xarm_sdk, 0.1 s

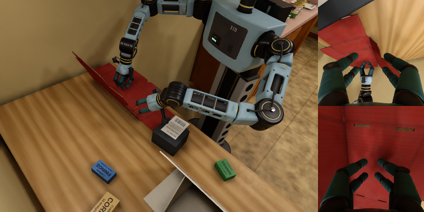R 523 -219 812, 16 8 -98, -93 -32 -18, 21, tips 19 -15 131, 19 22 133, -19 16 132, -19 -15 131. L 535 54 906, 12 -62 -78, 99 0 14, 55, tips 18 35 131, 19 -36 131, -19 -36 131, -19 36 131. Base. Camera 878 591 1541, -43 -57 -70, -85 51 11
right.set_servo_cartesian([522.5, -219.3, 812.0, -169.8, 1.4, -70.7])
right.set_gripper_position(160)
right.move_thumb(18.6, -15.0, 131.2)
right.move_index(18.6, 22.1, 133.0)
right.move_middle(-18.6, 16.1, 131.6)
right.move_ring(-18.6, -14.9, 131.2)
left.set_servo_cartesian([535.1, 53.7, 906.4, 169.6, 37.5, 83.9])
left.set_gripper_position(420)
left.move_thumb(18.4, 35.5, 130.6)
left.move_index(18.6, -35.9, 131.1)
left.move_middle(-18.6, -36.0, 130.6)
left.move_ring(-18.6, 35.9, 131.1)
base.move(0.0, 0.0, 0.0)

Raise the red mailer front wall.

right.set_servo_cartesian([550.1, -230.4, 807.0, -178.2, 0.1, -75.8])
right.set_gripper_position(111)
right.move_thumb(18.6, -15.9, 131.2)
right.move_index(18.6, 15.7, 131.1)
right.move_middle(-18.6, 15.3, 131.4)
right.move_ring(-18.6, -15.1, 131.3)
left.set_servo_cartesian([517.2, 53.7, 905.1, 165.4, 29.4, 73.6])
left.set_gripper_position(423)
left.move_thumb(18.4, 35.0, 130.6)
left.move_index(18.6, -36.5, 131.1)
left.move_middle(-18.6, -36.4, 130.6)
left.move_ring(-18.6, 36.3, 130.7)
base.move(-0.2, 0.0, 0.0)
